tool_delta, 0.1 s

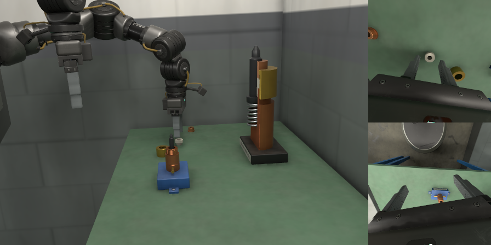R -244 145 729, 0 100 0, -32 0 95, 110. L -35 348 1086, 0 100 0, -13 0 -99, 45. Base. Camera 1246, -1 28 96, 100 5 0

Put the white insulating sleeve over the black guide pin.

R500500500 L501501517 B500500500
